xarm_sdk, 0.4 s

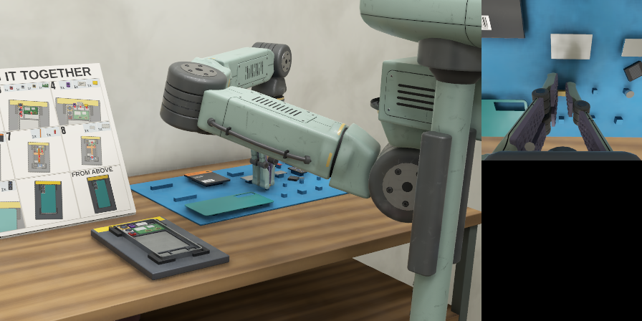R 694 -211 29, 0 0 -100, -15 -99 0, 11. Base. Camera -332 943 477, 67 -70 -26, -72 -69 3
arm.set_servo_cartesian([693.6, -210.8, 29.3, 180.0, 0.0, -8.6])
arm.set_gripper_position(75)
base.move(0.0, 0.0, 0.0)

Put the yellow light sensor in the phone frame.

arm.set_servo_cartesian([693.4, -208.8, 43.3, 180.0, 0.0, -8.6])
arm.set_gripper_position(56)
